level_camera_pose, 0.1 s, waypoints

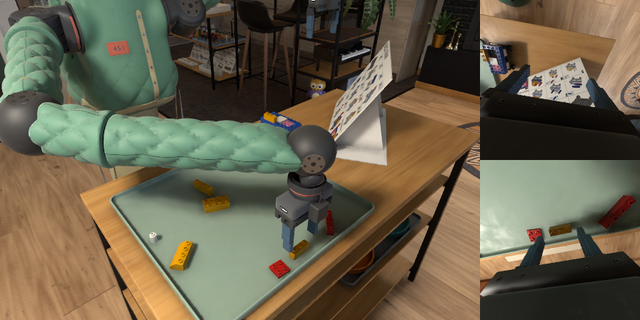R 109 501 465, 0 100 0, 78 0 63, 64. L 283 258 1202, 0 100 0, 82 0 57, 110. Base. Camera 558, -2 55 83, 100 3 0
R527625366500600500578500563064 L571565551500600500582500557110 B500500500

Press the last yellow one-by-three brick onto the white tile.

R527625366500600500578500562064
